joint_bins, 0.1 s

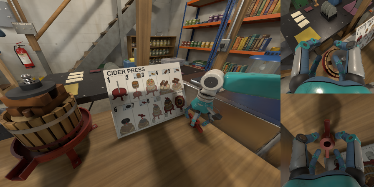R joints 21 52 -35 95 54 -82 2, 403 -386 753, 1 0 -100, 88 48 1, 57, tips 0 -35 123, 35 0 123, 0 35 123, -35 0 123. L joints 48 75 -38 123 62 -52 168, 520 250 1096, 70 -39 -60, 1 -83 56, 49, tips 0 31 123, 32 0 123, 0 -31 123, -32 0 123. Torso joints 481. Base. Head -17 30. Camera 163 -27 1099, 83 -25 -50, -29 -96 0

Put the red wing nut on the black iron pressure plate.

128 127 127 126 127 130 127 116 128 128 128 128 128 128 128 128 128 128 128 128 128 128 128 128 128 128 128 98 128 128 128 128 128 128 128 128 128 128 128 128 128 128 128 128 128 128
